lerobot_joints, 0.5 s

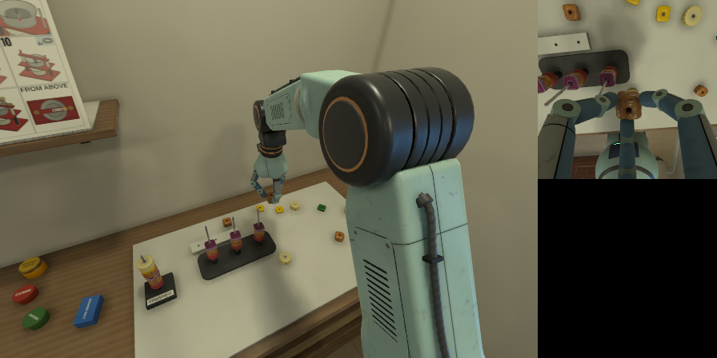R joints 7 21 89 1 64 119, 512 -60 232, 1 0 -100, -58 -81 0, 29, tips 0 -21 146, 20 12 146, -20 11 146. Torso joints 309. Base. Camera 47 172 695, 71 -35 -61, -44 -90 0
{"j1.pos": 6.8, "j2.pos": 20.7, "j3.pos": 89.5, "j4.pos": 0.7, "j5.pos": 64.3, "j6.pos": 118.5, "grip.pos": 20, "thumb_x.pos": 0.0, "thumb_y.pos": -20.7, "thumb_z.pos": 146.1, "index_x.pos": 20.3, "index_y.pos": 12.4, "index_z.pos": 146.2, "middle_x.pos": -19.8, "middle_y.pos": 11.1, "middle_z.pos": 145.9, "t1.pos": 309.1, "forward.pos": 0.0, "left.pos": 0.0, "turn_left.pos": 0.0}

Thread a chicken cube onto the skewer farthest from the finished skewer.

{"j1.pos": 1.5, "j2.pos": 17.7, "j3.pos": 87.6, "j4.pos": 0.2, "j5.pos": 69.5, "j6.pos": 118.3, "grip.pos": 10, "thumb_x.pos": 0.0, "thumb_y.pos": -12.5, "thumb_z.pos": 142.6, "index_x.pos": 9.8, "index_y.pos": 5.4, "index_z.pos": 140.8, "middle_x.pos": -10.4, "middle_y.pos": 5.7, "middle_z.pos": 141.4, "t1.pos": 309.1, "forward.pos": -0.1, "left.pos": 0.0, "turn_left.pos": 0.0}
